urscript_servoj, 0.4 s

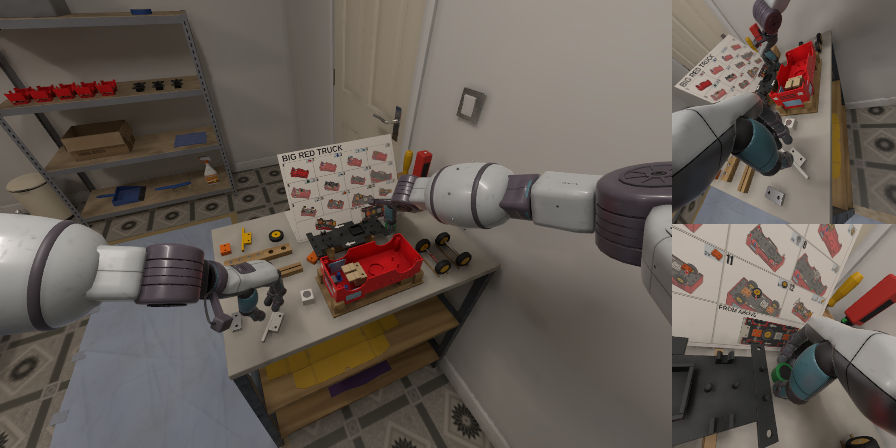R joints 106 29 -113 71 51 -44 75, 933 -178 24, 3 -1 -100, 99 -12 3, 32, tips 22 32 153, 34 84 155, 9 85 154. L joints 120 65 -124 136 40 -44 59, 526 166 121, 0 -1 -100, -83 55 0, 13, tips 22 -41 153, 33 -74 155, 9 -75 154. Torso joints 488. Base. Camera 195 2 661, 76 2 -66, 2 -100 0
servoj([1.8504, 0.5138, -1.9758, 1.2315, 0.8962, -0.7698, 1.3032]) # right
rq_move(187) # right
set_thumb([0.022, 0.032, 0.153]) # right
set_index([0.034, 0.084, 0.155]) # right
set_middle([0.009, 0.085, 0.154]) # right
servoj([2.1019, 1.1275, -2.1641, 2.3669, 0.6937, -0.7642, 1.0259]) # left
rq_move(227) # left
set_thumb([0.022, -0.041, 0.153]) # left
set_index([0.033, -0.074, 0.155]) # left
set_middle([0.009, -0.075, 0.154]) # left
set_torso([0.488])
set_base([0.000, 0.000, 0.0000])

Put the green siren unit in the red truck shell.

servoj([1.9106, 0.5428, -1.9716, 1.3052, 0.9208, -0.8310, 1.3123]) # right
rq_move(219) # right
set_thumb([0.023, 0.045, 0.150]) # right
set_index([0.033, 0.078, 0.153]) # right
set_middle([0.009, 0.078, 0.152]) # right
servoj([2.1028, 1.1287, -2.1640, 2.3683, 0.6936, -0.7647, 1.0256]) # left
rq_move(226) # left
set_thumb([0.022, -0.042, 0.153]) # left
set_base([0.000, 0.000, 0.0002])
